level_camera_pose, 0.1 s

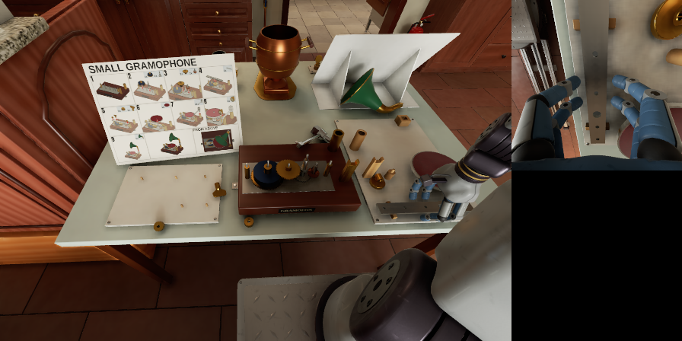R 466 533 284, -1 100 0, -4 0 100, 46, tips 19 -31 146, 18 31 147, -18 31 147, -18 -31 147. Base. Head -3 53. Camera 554, 0 79 61, 100 0 0
R617633321499600500496500600046t500500500i500500500m500500500r500500500 B500500500 E500500

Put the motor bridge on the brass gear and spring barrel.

R617633321499600500496500600042t500503500i500497500m500496500r500504500
